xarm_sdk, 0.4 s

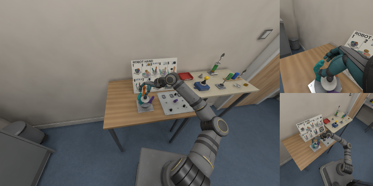R 467 222 181, -35 44 -83, 73 69 5, 38, tips 13 14 105, 18 65 106, 4 65 105. Base. Head 9 46. Camera 20 171 640, 69 11 -72, 15 -99 0
arm.set_servo_cartesian([467.5, 221.6, 180.8, 176.3, -34.0, 135.5])
arm.set_gripper_position(399)
arm.move_thumb(12.8, 14.1, 104.9)
arm.move_index(18.2, 64.6, 105.6)
arm.move_middle(3.5, 64.6, 105.4)
base.move(0.0, 0.0, 0.0)
head.move(8.9, 45.7)

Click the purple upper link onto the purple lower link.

arm.set_servo_cartesian([504.2, 102.1, 195.7, 166.9, -32.5, 131.0])
arm.set_gripper_position(400)
arm.move_thumb(12.8, 13.5, 105.1)
arm.move_index(18.0, 65.4, 105.5)
arm.move_middle(3.5, 64.6, 105.3)
base.move(0.0, 0.1, 0.0)
